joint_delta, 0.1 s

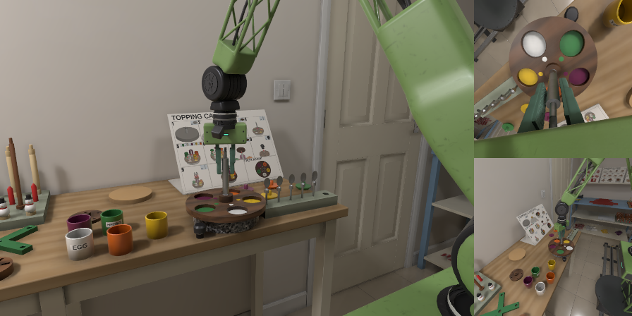R joints -16 25 124 0 31 40, 648 170 133, 0 0 -100, 40 92 0, 25. Torso joints 611. Base. Camera -107 529 376, 86 -45 -23, -46 -89 0

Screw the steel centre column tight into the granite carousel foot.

R500500500498500292500 B500500500
